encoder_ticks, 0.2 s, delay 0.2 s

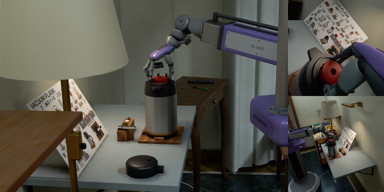R joints -41 100 60 29 -75 -52, 431 468 257, 0 1 -100, -3 100 1, 67, tips 15 7 122, 24 89 123, 6 88 123, -9 31 79, -18 32 70. Torso joints 706. Base. Camera -1286 804 694, 95 -15 -28, -17 -99 -4
1577,3182,60,2382,1190,1457,67,15,7,122,24,89,123,6,88,123,-9,31,79,-18,32,70,706,0,0,2048

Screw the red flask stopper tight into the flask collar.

1577,3182,61,2382,1190,1458,57,15,8,122,24,82,123,6,80,123,-9,31,77,-18,33,71,706,0,0,2048
